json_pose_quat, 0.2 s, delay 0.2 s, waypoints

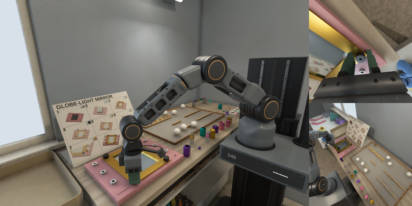R 558 -244 48, 0 0 -100, 59 81 0, 33. Base. Camera 847 174 450, -67 -70 -25, -72 70 -3
{"arm": {"position": [0.558, -0.244, 0.048], "rotation": [0.001, -0.312, -0.950, -0.002], "gripper": 0.033}, "base": [0.000, 0.000, 0.000]}

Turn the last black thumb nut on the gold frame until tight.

{"arm": {"position": [0.558, -0.244, 0.049], "rotation": [0.000, -0.316, -0.949, -0.002], "gripper": 0.017}, "base": [0.000, 0.000, -0.001]}
